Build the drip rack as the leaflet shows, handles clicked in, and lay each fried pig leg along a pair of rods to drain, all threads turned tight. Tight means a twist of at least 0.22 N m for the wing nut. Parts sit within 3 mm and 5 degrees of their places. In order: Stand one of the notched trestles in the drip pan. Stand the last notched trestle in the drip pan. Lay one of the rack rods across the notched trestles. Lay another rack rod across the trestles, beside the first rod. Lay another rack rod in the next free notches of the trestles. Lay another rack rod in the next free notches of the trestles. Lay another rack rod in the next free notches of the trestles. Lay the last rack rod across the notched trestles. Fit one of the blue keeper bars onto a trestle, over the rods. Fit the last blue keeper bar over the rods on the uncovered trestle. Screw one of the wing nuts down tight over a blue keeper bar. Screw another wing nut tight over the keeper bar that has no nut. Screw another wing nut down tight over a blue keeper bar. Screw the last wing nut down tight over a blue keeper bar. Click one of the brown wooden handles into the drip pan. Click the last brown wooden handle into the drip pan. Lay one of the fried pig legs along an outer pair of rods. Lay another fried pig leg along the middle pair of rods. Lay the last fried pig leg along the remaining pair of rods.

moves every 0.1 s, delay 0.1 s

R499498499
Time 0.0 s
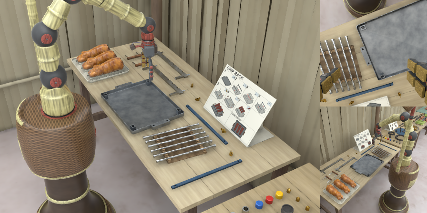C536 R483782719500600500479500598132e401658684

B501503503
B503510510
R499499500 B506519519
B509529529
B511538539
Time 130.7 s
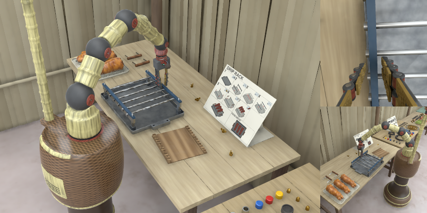C536 R502835780504600502414504449035e457702706

R525477497500486500500
R535488495500477501500
R538497495499473501500
R537499496499472501500
R534501496500472500500
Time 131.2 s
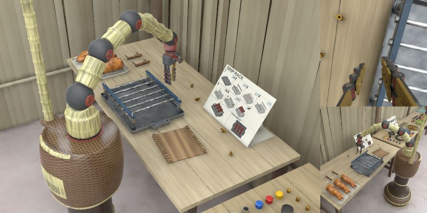C536 R517827779502600502434503425035e464703704

R534502495500472500500
R534504495500472500500
R534506495500472499500
R533508495499472499500
R533510496499472499500
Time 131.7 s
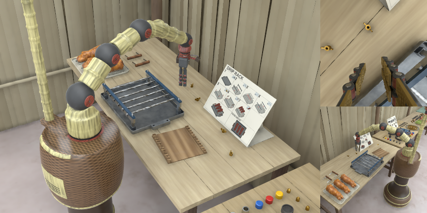C536 R536830778500600502481502402035e475714704

R531514496500472500500
R529517496500472500500
R526520496500473499500
R522524496500476499500
R514524496500484499500
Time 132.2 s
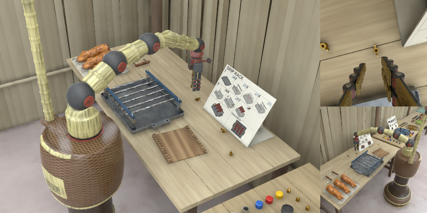C536 R553839777500600500534500406035e485733705

R506521497501492499500
R501510499501497499500
R499501499
hold
hold
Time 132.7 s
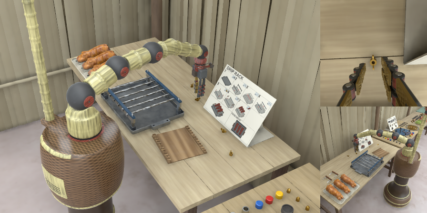C536 R558848776501600500548500412035e488744705

R498511498501501500495
R499523499
R499526498
R499518499
R498508498
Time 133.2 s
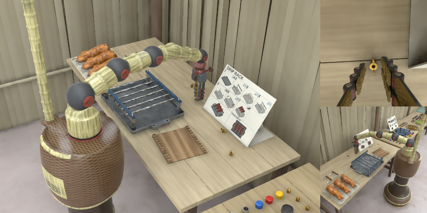C536 R558857777500600500548500412031e488751705

hold
hold
hold
hold
hold
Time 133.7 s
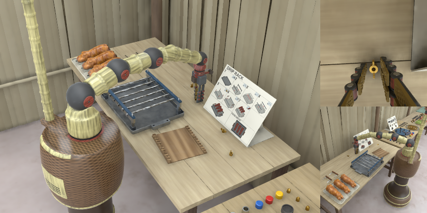C536 R558859777501600501548500412030e488752706

hold
hold
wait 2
R497497497
hold
hold
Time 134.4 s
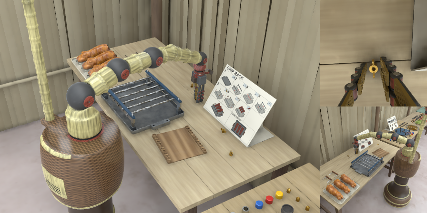C536 R557859776501600501547500412030e488751705

hold
hold
R499498498501500500480
hold
R499498498500500500500
hold
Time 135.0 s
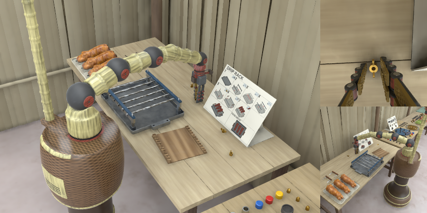C536 R557859776501600501548501412030e488750705

hold
R498498498
hold
hold
hold
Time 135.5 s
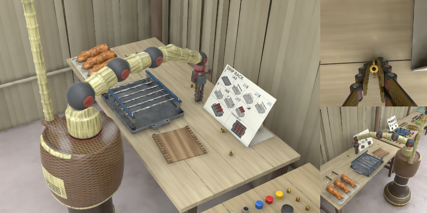C536 R557859776501600501548501412016e488751705

hold
R498490498
R496475498
R488461499500499500500
R474456499500497500500
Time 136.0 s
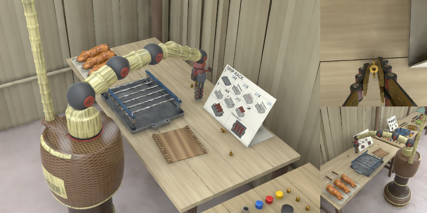C536 R557853776501600501548501412015e488746705

R461458500500495500500
R452462501499494500500
R446469501499492501500
R442475501499491501500
R441478502499491501500
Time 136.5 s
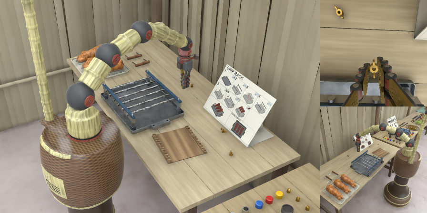C536 R532833777502600502558500418015e475715704

R440480502499491501500
R439482501500491501500
R438485500500491501500
R438486501500491501500
R438488502499491501500
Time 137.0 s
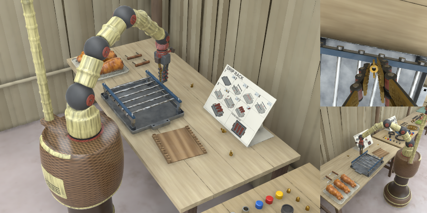C536 R499825777502600502570500429015e456696702

R438490501499491501500
R438491501500491501500
R438491501500491501500
R438492501500491501500
R438494501500491501500
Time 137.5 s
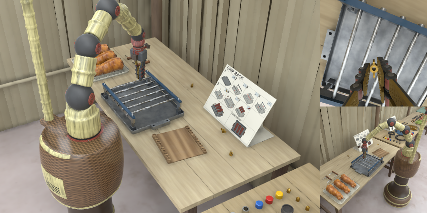C536 R465820778502600502582499442015e438685700

R437496501499491501500
R438496502500491501500
R440498502500492501500
R444500501500493501500
R452502500500495501500
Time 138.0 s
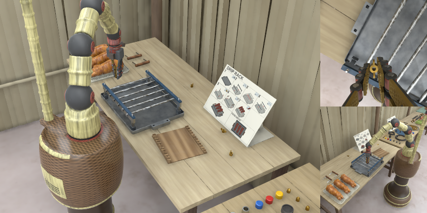C536 R431819778502600501590499456015e421680699

R461503500500497501500
R472506500
R482507499
hold
R499499499
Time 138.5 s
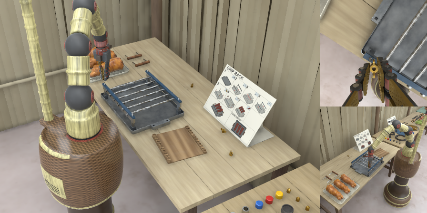C536 R414822778501600501591499460015e412681701

hold
hold
hold
hold
R501498499
R501498500
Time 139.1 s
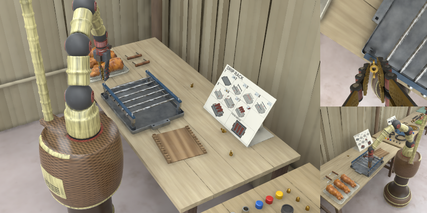C536 R414822779501600501591500460015e412681701

hold
hold
R497503502
R495508505499500499500
R496511504
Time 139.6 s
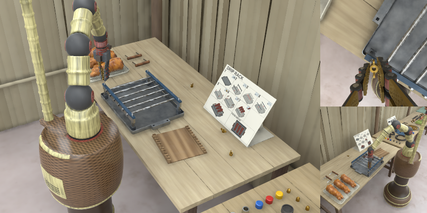C536 R414824780501600501591500460015e412682702

R498511501
R500508498
R500503498
R500500498
hold
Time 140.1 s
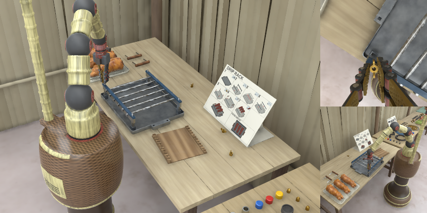C536 R413829781501600500591499459015e411686706

hold
hold
R500500499
R500502498
R500505498
R500507499500504500500
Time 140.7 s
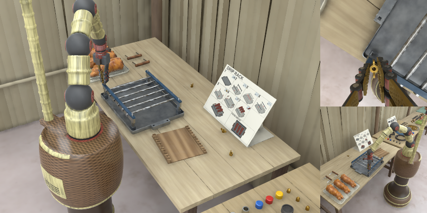C536 R413830781502600500591499460015e411687706

R500503499501524500500
R500501499501545500500
R500501498501555500500
R500500498500558500500
R499500498500558500500
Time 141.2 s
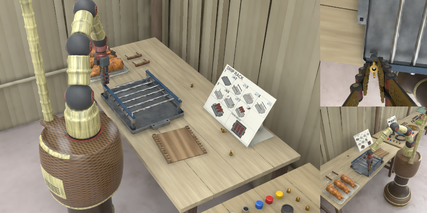C536 R413831781501600500556499417015e411688707

R499500498500558500500
R499500498501558500500
R499500498501558500500
R499500498500558500500
R499500499500558500500
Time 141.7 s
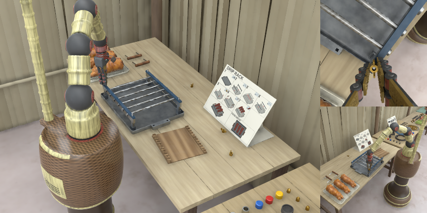C536 R413832781501600500453500412015e411688707

R498500499501558500500
R498500499501558500500
R498500499501558501500
R499500499501558501500
R499500499501558500500
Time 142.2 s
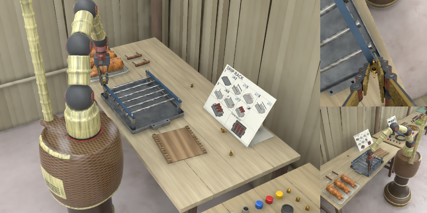C536 R413832780501600500400501501015e411688707

R498500500501558500500
R498500500501558500500
R499500500501558500500
R499500500501558500500
R499500500501558500500
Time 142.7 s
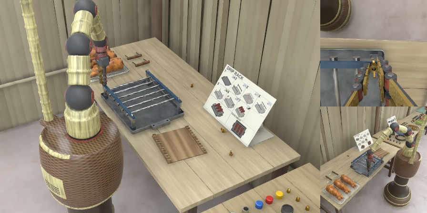C536 R413832780500600500454500589015e411688707

R499500500501558500500
R500499500502558500500
R500499500502558500500
R500499499501558500500
R500499499501558500500
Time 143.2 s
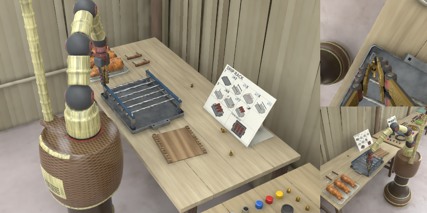C536 R413832781501600501557499582015e411688707

R500499499501554499500
R500499499500534499500
hold
R500499499501502500500
hold
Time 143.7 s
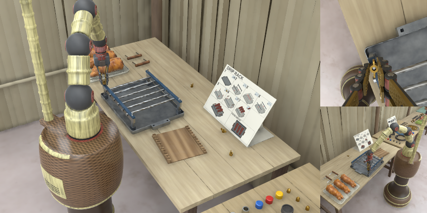C536 R413832781501600500597499523015e411688707

hold
R500499499500500500533
R500499499500499500500
hold
R500499498501498500500
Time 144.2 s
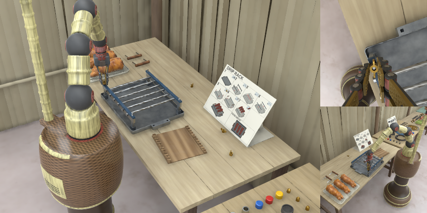C536 R413832781501600500597499523015e411688707

hold
R500498498500497500500
R500497498500491500500
R500497498500483500500
R501498498500467500500
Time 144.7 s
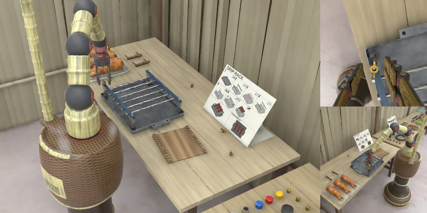C536 R413832781501600501594499534049e411688706

R501498499499450499500
R500498499499442499500
R499498498499441500500
R500498498499441501500
R501498498499441500500
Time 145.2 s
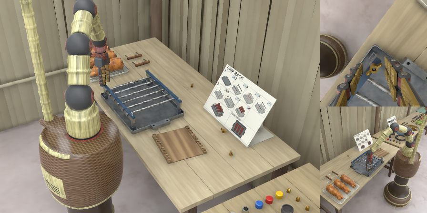C536 R413832781501600500525499597048e411688706

R501498499500441500500
R500498499500441500500
R500498498499441500500
R499498498499441500500
R500498499500441501500
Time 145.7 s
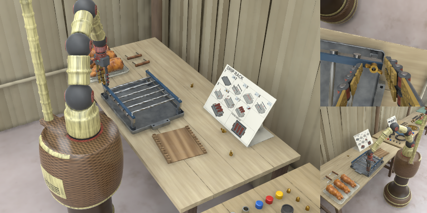C536 R413832781501600500424501565048e411688706

R500498499500441500500
R500499498500441500500
R500498498499441500500
R500498499499441500500
R500498500500441500500
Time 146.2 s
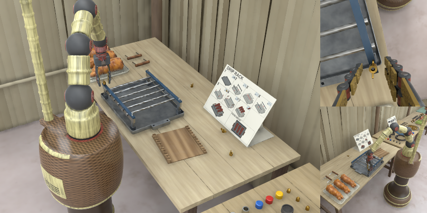C536 R413832781501600500409501459048e411688707

R500498499500441500500
R500498498500441500500
R500498498500441500500
R500498499500441500500
R500498499500441500500
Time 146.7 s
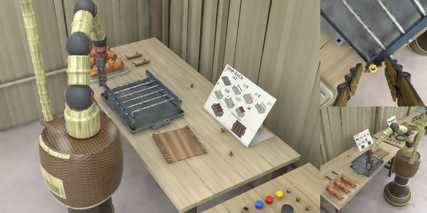C536 R413832781501600500497500400048e411688707

R500498499500441500500
R500498498500441500500
R500498498500445500500
R500498498500465500500
Re500501510
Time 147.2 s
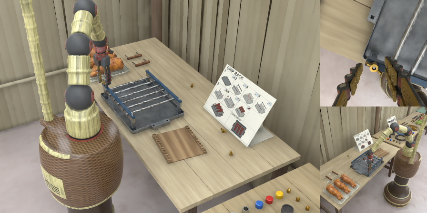C536 R413832781501600501585499448048e411688706

hold
hold
R501498499500499500460
R501498499500498500500
R500498499500498500500
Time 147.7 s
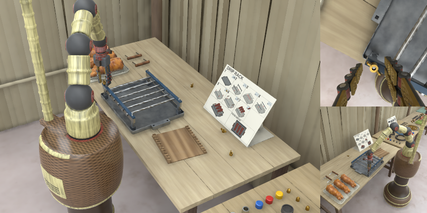C536 R413832781501600500588499453048e411687707

hold
hold
R500498499500501500500
R500498499500505500500
R500498500501513500500
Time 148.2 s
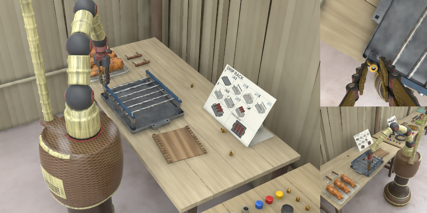C536 R413832780501600500588499452023e411688707

R499498501501531500500
R500498499501548500500
R500498499501555500500
R500498499500556500500
R500498498500556500500
